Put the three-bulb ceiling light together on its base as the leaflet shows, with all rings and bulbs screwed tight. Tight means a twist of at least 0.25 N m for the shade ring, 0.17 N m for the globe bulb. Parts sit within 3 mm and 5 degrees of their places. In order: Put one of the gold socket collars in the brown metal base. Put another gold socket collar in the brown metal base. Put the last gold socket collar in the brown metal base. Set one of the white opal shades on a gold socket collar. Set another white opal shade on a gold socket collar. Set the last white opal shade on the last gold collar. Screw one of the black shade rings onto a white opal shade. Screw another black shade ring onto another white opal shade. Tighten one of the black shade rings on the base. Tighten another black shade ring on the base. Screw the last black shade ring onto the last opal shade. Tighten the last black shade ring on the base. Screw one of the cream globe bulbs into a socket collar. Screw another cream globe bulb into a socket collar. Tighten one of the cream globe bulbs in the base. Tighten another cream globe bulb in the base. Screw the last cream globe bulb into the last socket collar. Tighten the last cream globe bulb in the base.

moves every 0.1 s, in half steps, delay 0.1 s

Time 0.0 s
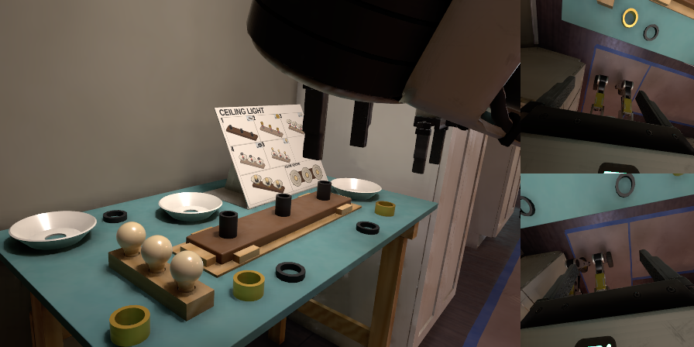C515 R587543436500600500561500579110e650518452 L525523362500600500561500579110e511491295

hold
R501506512500492500500 L488500501
R503518530500482500492e522492500 L468500501502498504493e503486488
R505532555500468500500e536482499 L440500502501496506500e508472479
R509542577500454500495e540486500 L415498502503494508493e508476481
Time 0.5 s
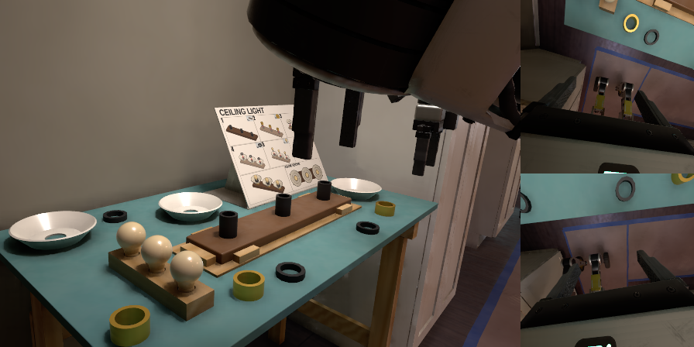C515 R587545440500600500553500585102e652518452 L520523362498600501560500580103e511490294

R510550589500446500500 L401500503505494509500e501496488
R509552593500444500495 L395500504505494511495e498504496
R509554593500444500500 L395500504505494511500
R509554595502442502495 L395500504505494511495
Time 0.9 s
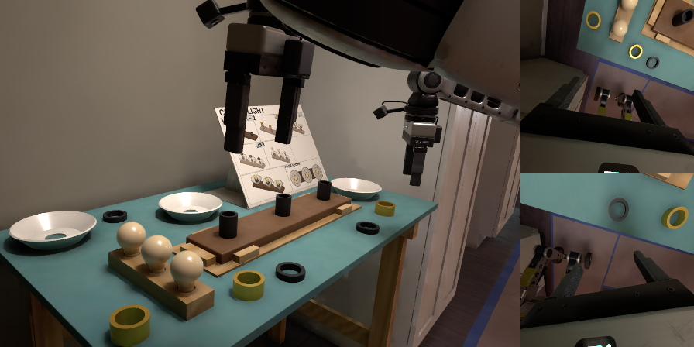C515 R589556459501600499516501599092e659517452 L499523363492600504556502583094e512488292

R509554595502442502500 L395510504505494513500
R509554595502442500495 L397520505507492513495
R507554593502444500500 L407538505507492513500
R507552593502444500494 L419560505507492515497
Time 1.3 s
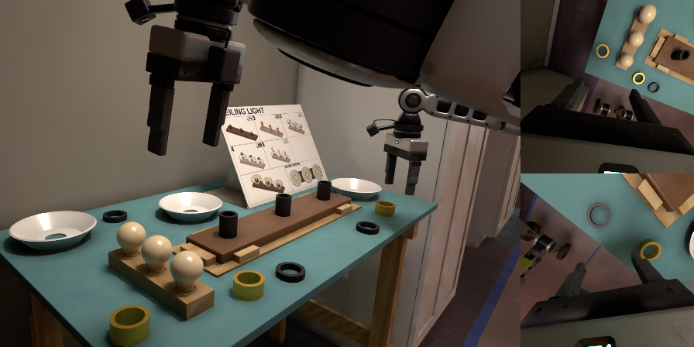C515 R592568480500600500474501596082e658520452 L476525363484598507551502586084e511490294

R509552593502442500500 L439580504507492515500
R507554593500442500500 L462592502509492513500
R505546579500452500500 L478600502507492511500
R503534558502464500500 L488602503507494511496
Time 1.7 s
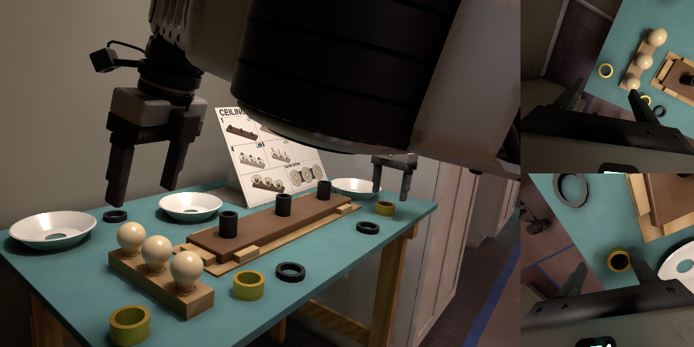C515 R594579500500600499437501578076e649523452 L465543364474596511546503589081e509498293

R501520536504478502500 L494602501507494511500
R499508514502490502497 L494602501507494509500e497536486
R498500502500498500497 L494600501507494509500
R498500500 L494598501507494509497
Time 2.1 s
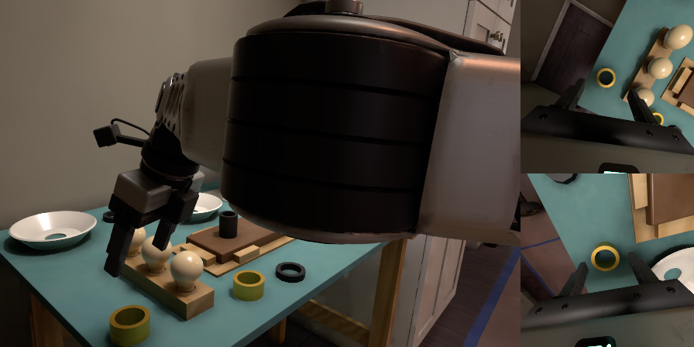C515 R594583506500600500427500568073e641524451 L463565364466593514542501591077e508507290

L496584500505496509500
L496562500503498506500
L498536502
hold
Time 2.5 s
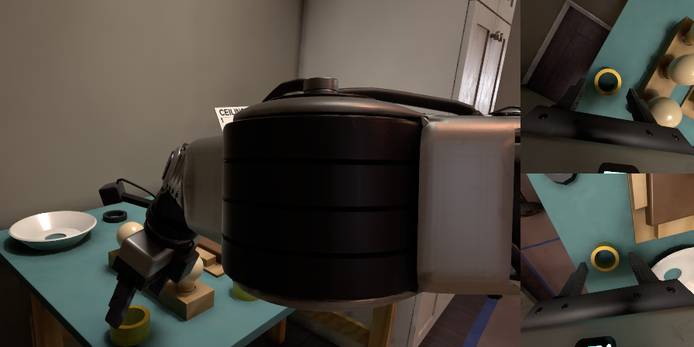C515 R594583506500600500427500568073e640524451 L462582364461591516539500592074e508514290

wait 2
L500500500
R500502500 L500502500
R504508498 L496510502
R506516497 L494518503
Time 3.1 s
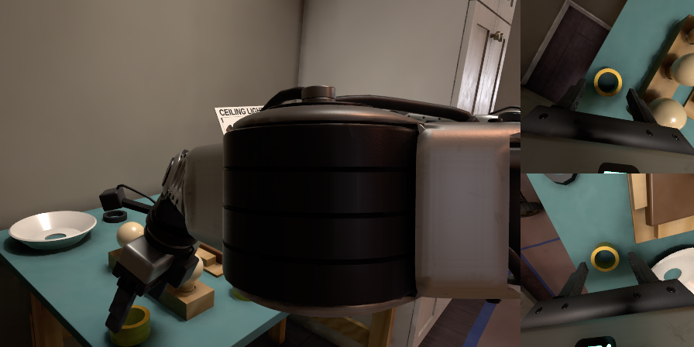C515 R594583506500600500427500568073e640524451 L462583364461591516539500592074e508515290

R506522499 L491522505
R504526498 L492522503
R502526500 L492520503
R500522500 L494518503
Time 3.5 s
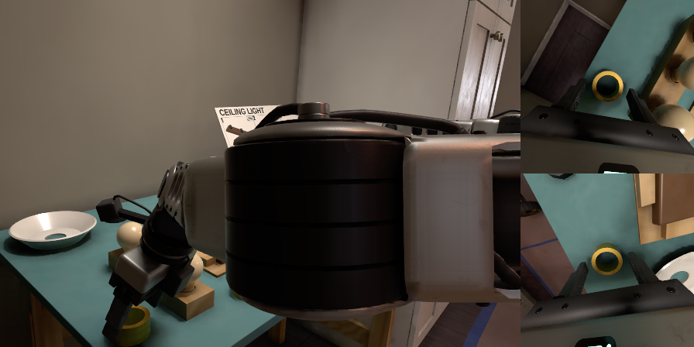C515 R595587506500600500427500568073e641526451 L460587365461591516539500592074e508517292

R500516500 L496514504
R498510500 L496508502
hold
hold
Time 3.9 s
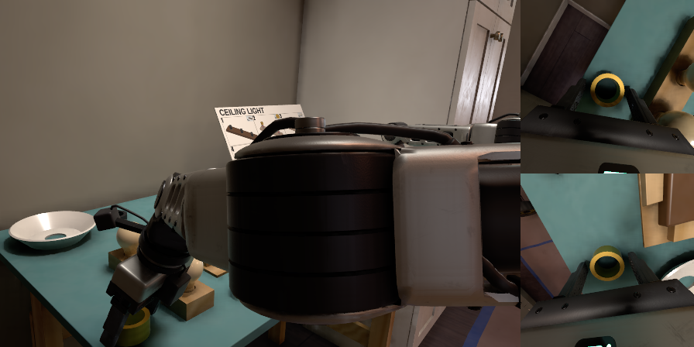C515 R595591506500600500427500568073e640527450 L459590366461591516539500592074e508519294

R500500500502500500472 L500500500502500500471
hold
R502500500
hold
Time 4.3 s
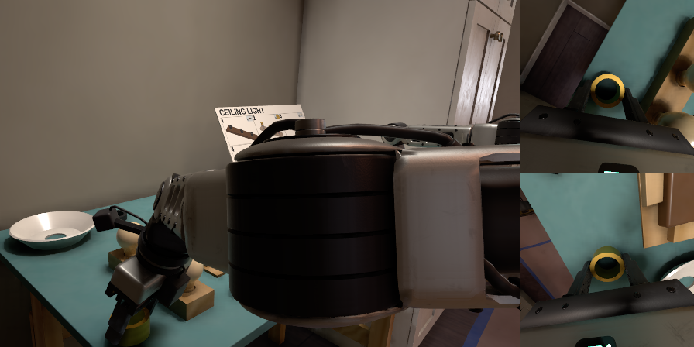C515 R595591506500600501427500568053e641527450 L459590366461591517539500592053e508519294

hold
hold
R500478500 L500482500
R500456500 L500460500
R500444500 L500432500
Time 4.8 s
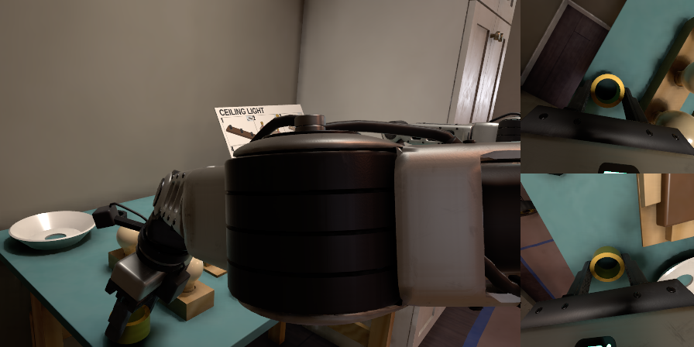C515 R595588506500600500427500568053e641527451 L459587366461591517539500592053e508519293

R500450498 L500414500
R500468500 L500404500
L500408500
L500426500
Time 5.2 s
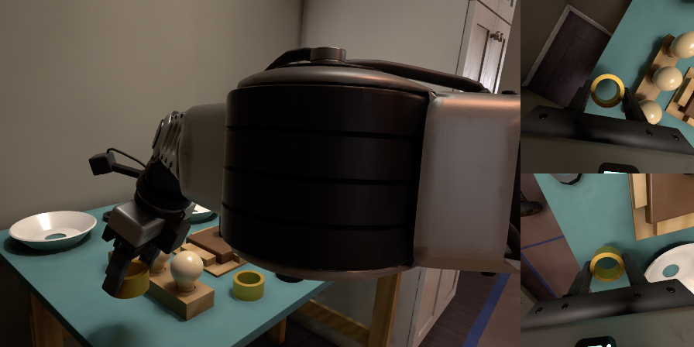C515 R595579506500600501427500568053e643523451 L459569366461590517539499592053e508511291

L500450500
L500474500
hold
hold
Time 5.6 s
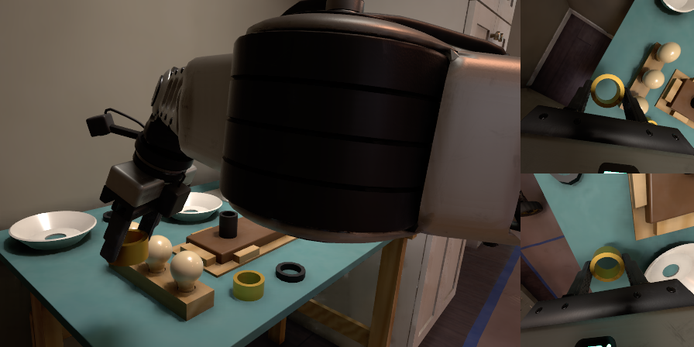C515 R595580506500600501427500568053e643523451 L459560366461591517539500592053e508507290

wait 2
B500500499
B502500491
B506500477
R502500500 L502500504 B511500461
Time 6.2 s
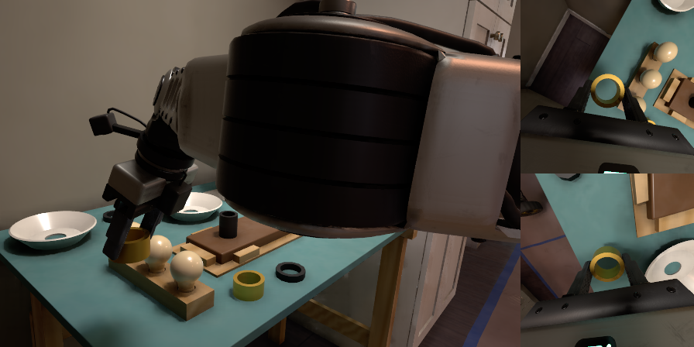C515 R598579506500600501428500570053e644523451 L459560369461591518541499591053e507507291

R504500502 B515499448
B517499438
R502500500 L500500502 B518499432
B519499431
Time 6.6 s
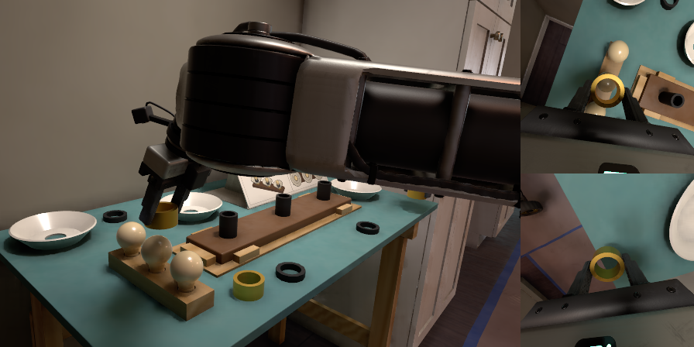C515 R623580513500600501441500580053e658523451 L464560401465591524555500583053e499507313

B518499434
B516499442
B512499454
B508499468
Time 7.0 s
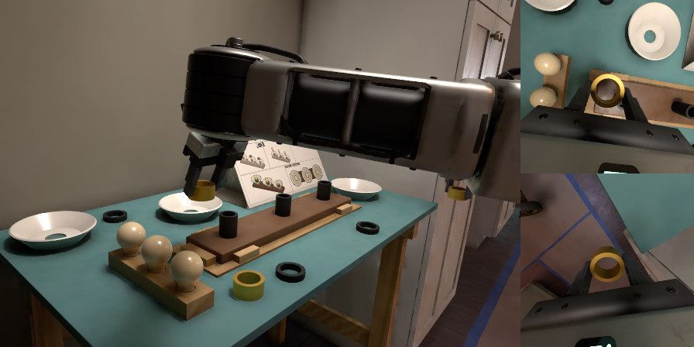C515 R653580515500600500457500590053e677523448 L475560435470591530570500571053e493507344

R498500500 L498498498 B504500484
R496498500 L498498496 B507500500
B519501512
B535501520
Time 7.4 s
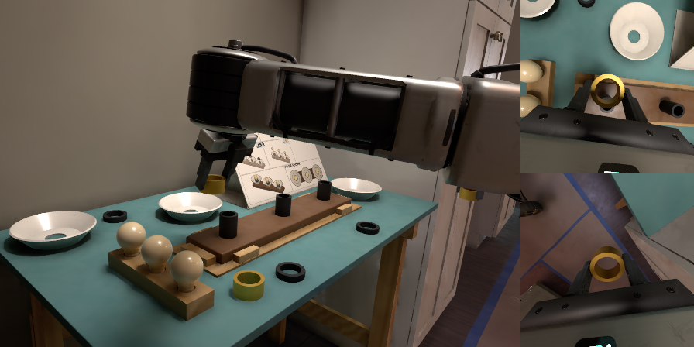C515 R658579517500600501460499592053e681523447 L477559442471590531572500569053e492507354

R498504504 B547501526
L498504502 B551501528
R498500502 L498500498 B545501525
R500498500 B532500517
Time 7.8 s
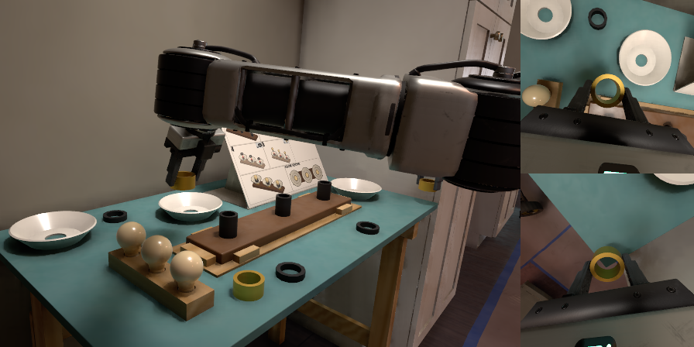C515 R633580537500600500453500588053e664523467 L459560449469591529567500574053e482507360

L504496500 B515500508
hold
L502496498
hold
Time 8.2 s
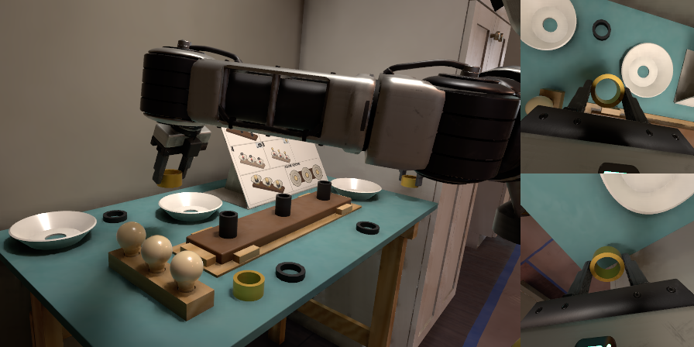C515 R626580543500600500451500587053e655523476 L454560451468591528565500576053e478507364

R500502500
hold
hold
R479496490500496500500 L521502492500496500500
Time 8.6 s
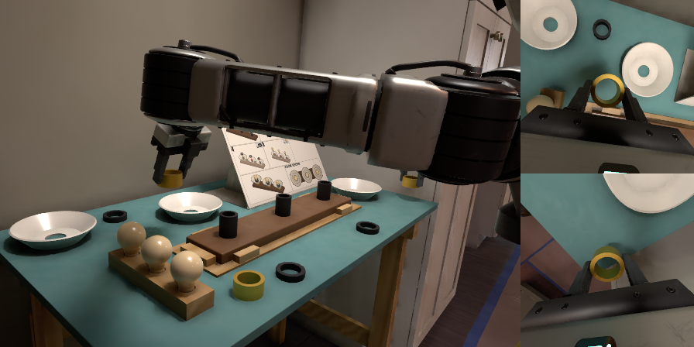C515 R626580542500600501451500587053e656523476 L454560450468591528565500576053e478507363

R456490480500492500500 L546504482500490500500
R429484469500486500500 L571506470500482500500
R409480461500482500500 L590508464498478500500
R397478458500480500500 L600508461498478500500
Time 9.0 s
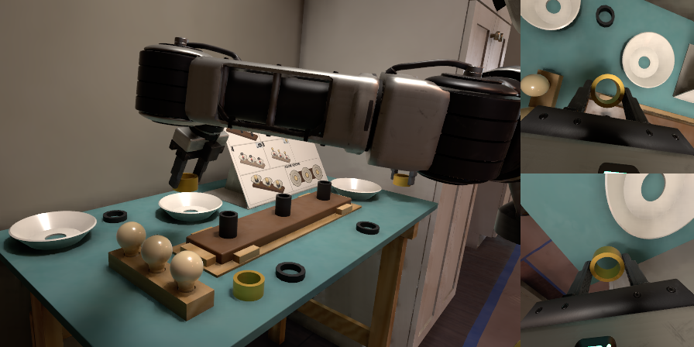C515 R615577537500600501444500583053e655523476 L466561446466590525558499582053e477506361

R397478458498480500500 L598508461500478500500
R400478457498480500500 L579508467500480500500
R400478457500480502500e451488506 L556506477498486500500
R398478456500480502500e444490503 L531504489
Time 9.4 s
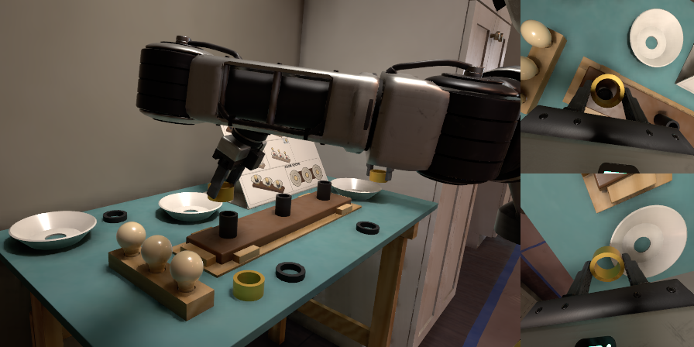C515 R593573528500600500433500574053e645523477 L485562438462590520545500589053e477506362

R398478456500480500500e434490500
R398480456500480500500
R400478457500480500500
R402480457500480500500
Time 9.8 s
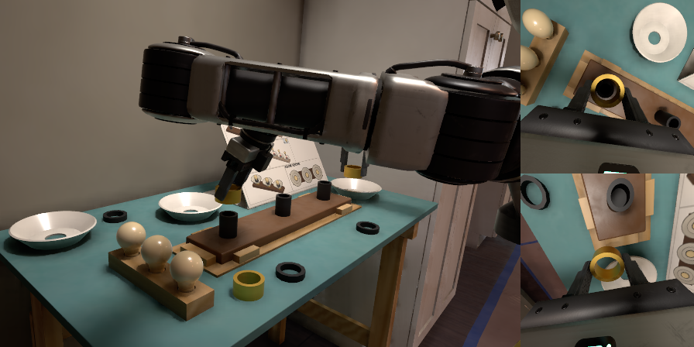C515 R570568518500600500422500563053e632521477 L487563437462591518544500590053e478505363

R403480459500482500500
R421484467500486500500
R444486477500488502500
R473494489
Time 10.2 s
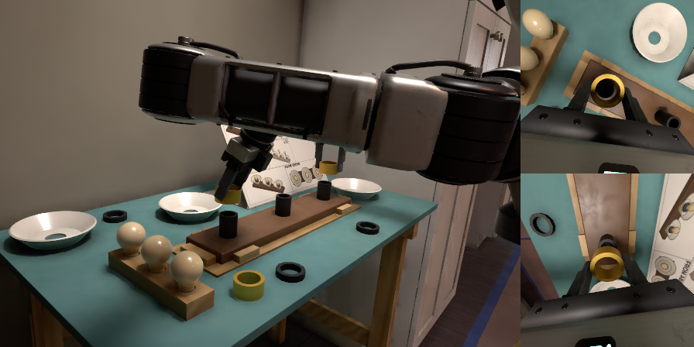C515 R552564510500600500415500553053e614518474 L487563437462591518544500590053e478506363

hold
R500500500
hold
R500502500 L500502500
R504512498500500498500 L502514500
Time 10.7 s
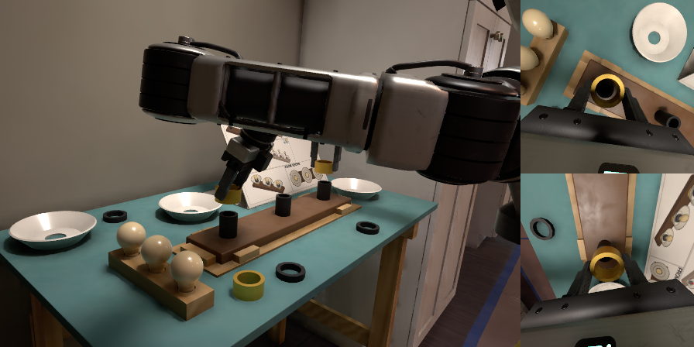C515 R550564509499600500414500551053e611517472 L487563438462591518544500590053e478506363

R506526497 L504526500
R506532497502500500500 L504532500502500500500
R506532499 L502532500
R502524498 L500524500
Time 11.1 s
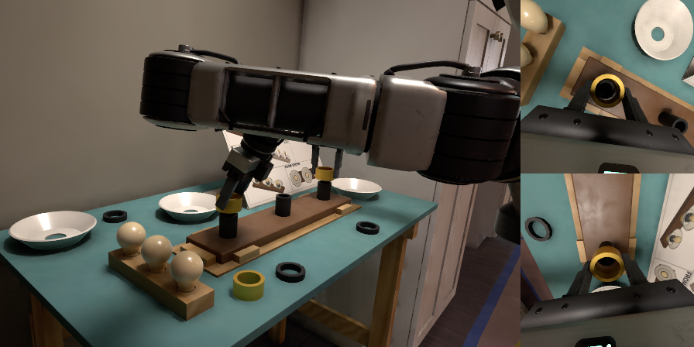C515 R551569509500600501414500551053e613520473 L488568438462590519544500590053e478508363

R500518500 L500516500
L500510500
hold
hold
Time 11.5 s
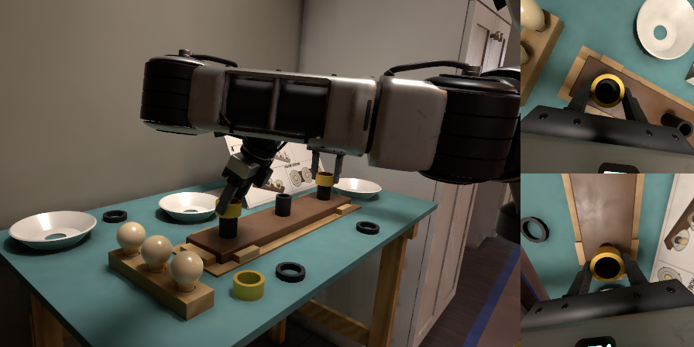C515 R551572509500600501414499551053e614522473 L487570438461590519543500590053e478509363

R500500500
L502506500
L502492500
L502476500
L500460500
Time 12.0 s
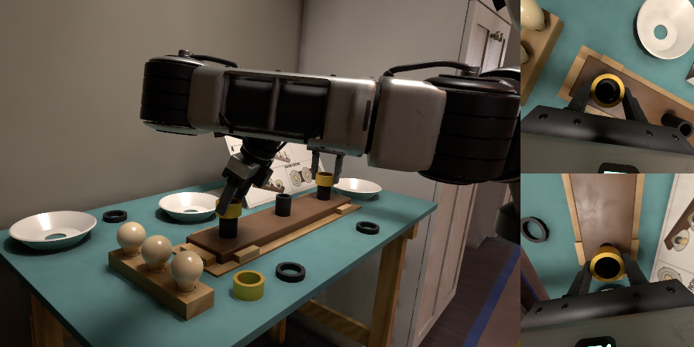C515 R551572509500600501414500551053e614522473 L488570438462590519544500590053e478509363

L500460498
L500474500
hold
hold
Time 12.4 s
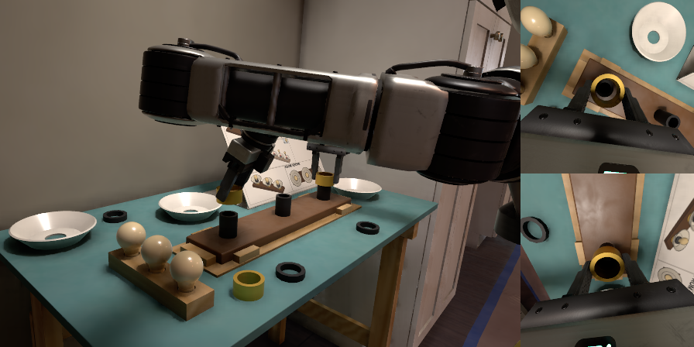C515 R551572509500600501414500551053e614522473 L488563437462590519544499590053e478506363

hold
L500520500500500502500
L500538500501500506500
L500540500
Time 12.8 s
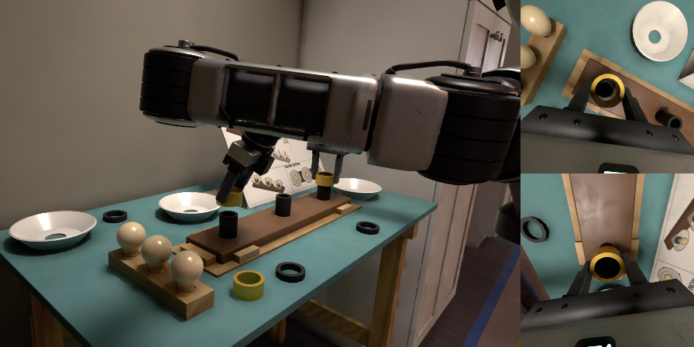C515 R551572509500600501414500551053e614522473 L488566438461590519543500590053e478507363

L500528500502500502500
L500516498
L500504500
L498500500
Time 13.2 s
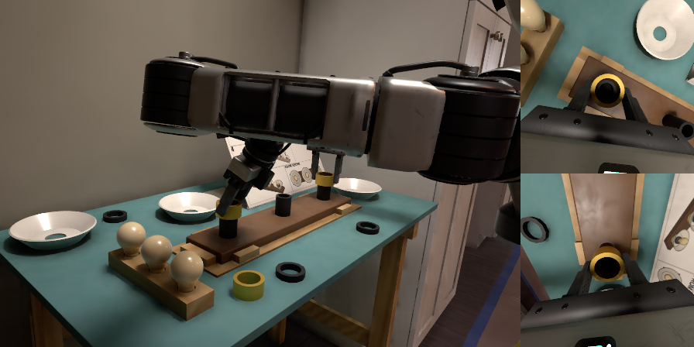C515 R551572509500600501414500551053e614522473 L488571437459589520543500590053e478510364

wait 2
L502500498
hold
L502502500
hold
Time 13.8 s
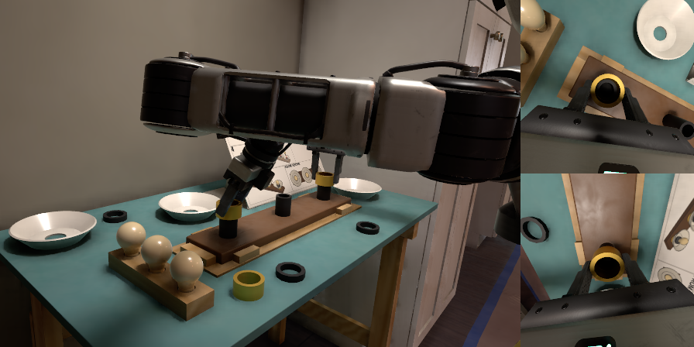C515 R551572509500600501414500551053e614522473 L488571437459589520543500590053e478510364

L500502502
hold
hold
L500500500
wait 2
R500516500 L500516500
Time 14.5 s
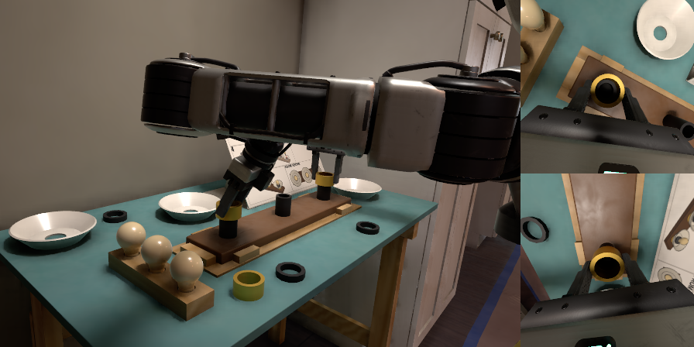C515 R551572509500600501414500551053e614522473 L488571438459589520543500590053e478510364

R500534500 L500534498
R500544500 L500544500e501510506
R500542500 L500542500e503512506
R500532500 L500530500
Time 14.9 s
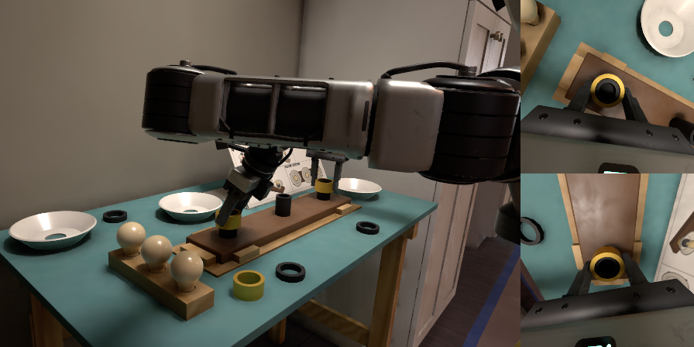C515 R551578509500600501414500551053e613525472 L488578437459589520543500590053e478512365

R500522500500500500521 L500520500500500500521
L500510500
hold
hold
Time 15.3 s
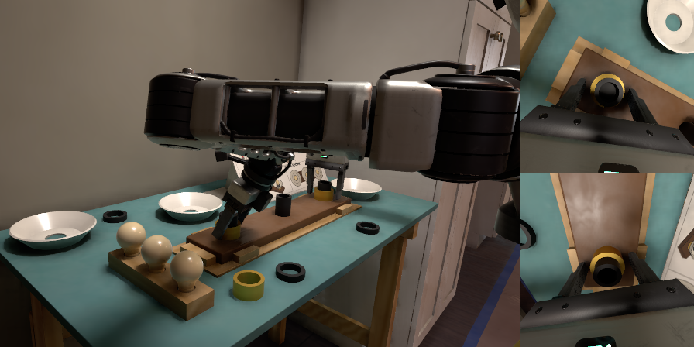C515 R551583509500600500414500551074e613527471 L488582438459589520543500590074e478514365

hold
hold
R500484500 L500480500
R500464500 L500458498
R500442500 L503438494498500498500
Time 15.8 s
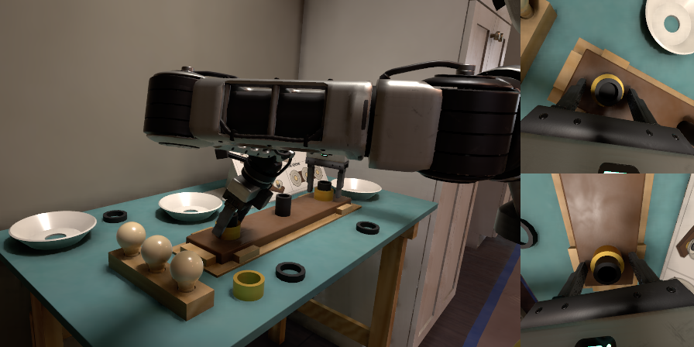C515 R551581509500600501414500551074e613527472 L488580438459589520543500590074e478513365

R500430500e501462508 L503430484497500494500
R500418500 L512444453495498487500
R500410500 L524470420492496479500
R498410498 L527490402490496477500
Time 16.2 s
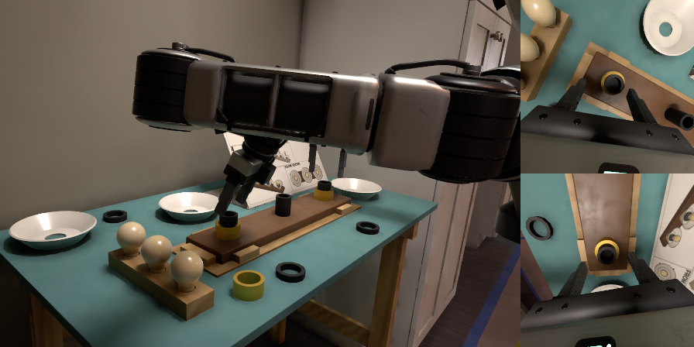C515 R551565509500600501414500551074e614519473 L490567430465592517543500590074e477507360

R500416498 L527500400488498477500
R500432500 L527514400488498475500
R500454500 L529528404488496475500
R500478500 L526550416486496475500
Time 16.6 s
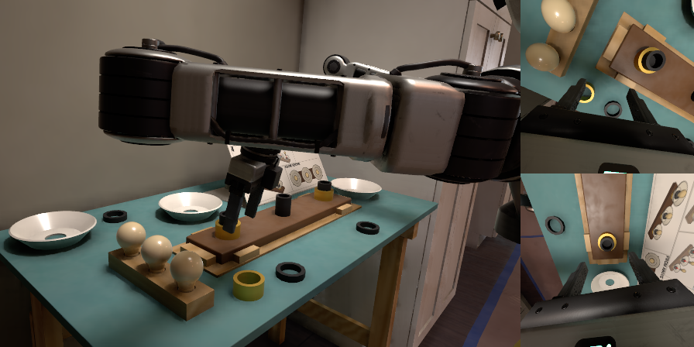C515 R551548509500600501414500551074e612511473 L496568409482598509541499591074e474508342

L522564432486498475500
R500500500 L514560455490498479500
L508548477493498485500
L503526490
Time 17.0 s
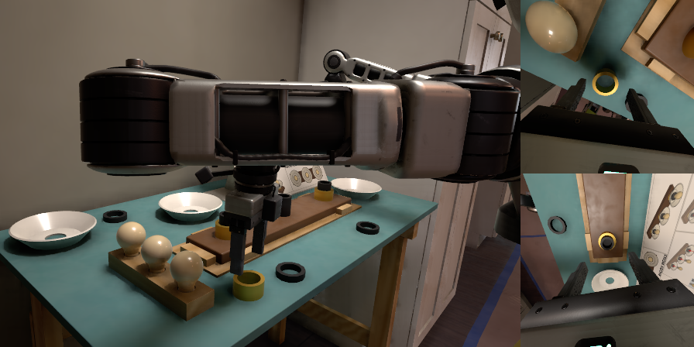C515 R551547508500600501414500551074e611509473 L500580396498600501539500592074e475513330

R500502502
L502500500
hold
L500502500
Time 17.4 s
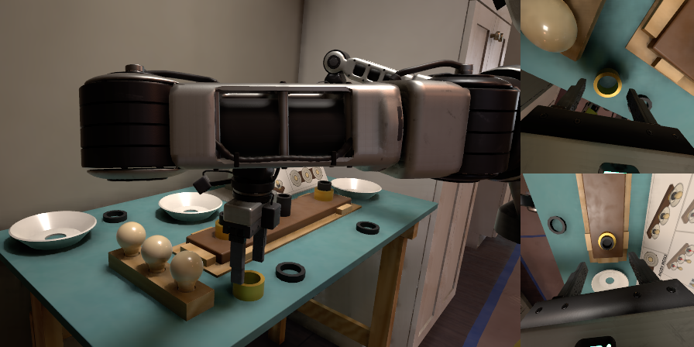C515 R551547509500600501414500551074e611509473 L500582395500600500539500592074e475514329

L502514500e499496508
L502526500
L502532502
L502534500
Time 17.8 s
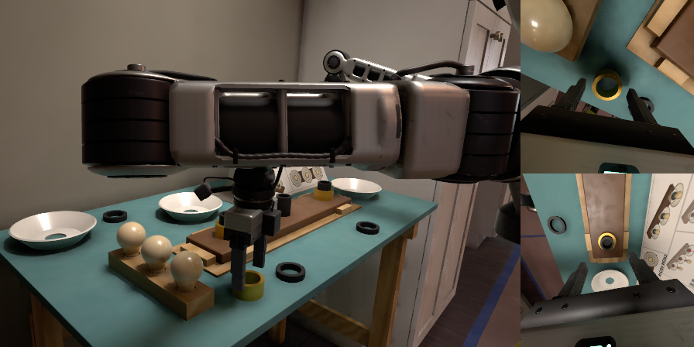C515 R551547509500600501414500551074e611509473 L501586396500600500539500592074e475514331

L500526500
L500514500
L500506500
hold
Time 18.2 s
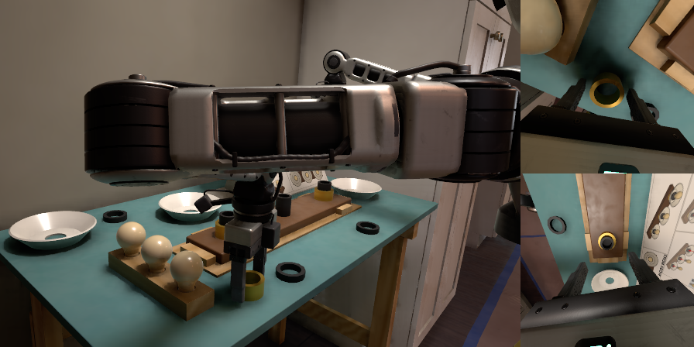C515 R551547509500600501414500551074e611509473 L501591396500600500539500592074e475516332

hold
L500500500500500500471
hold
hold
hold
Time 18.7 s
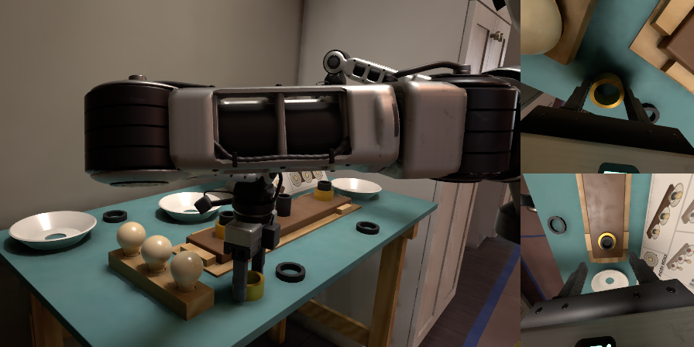C515 R551547509500600501414500551074e611509473 L501591396500600500539500592052e475516332

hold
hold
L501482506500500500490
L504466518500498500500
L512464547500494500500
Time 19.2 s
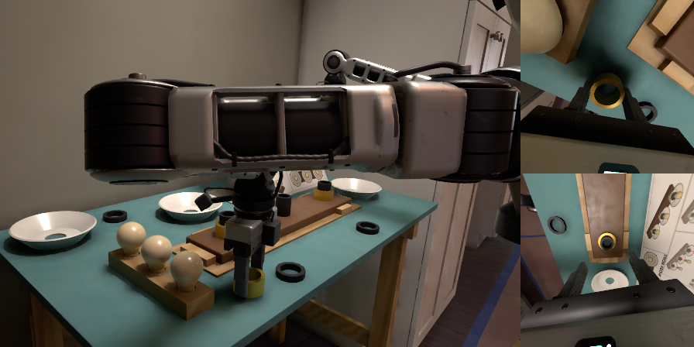C515 R551547509500600501414500551074e611509473 L501589397500600500539500592053e475515332

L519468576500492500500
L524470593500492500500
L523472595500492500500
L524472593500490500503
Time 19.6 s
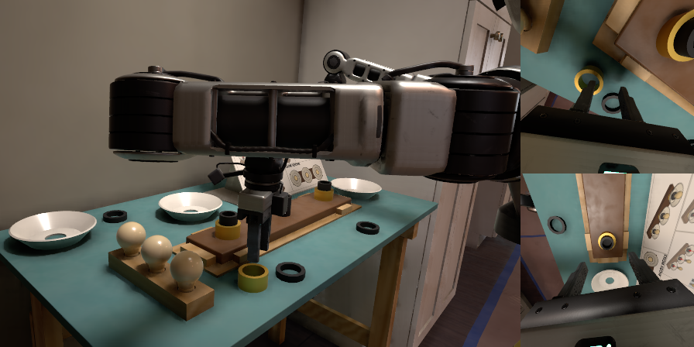C515 R551547509500600501414500551074e611509473 L505582413500600500533500594042e474514347

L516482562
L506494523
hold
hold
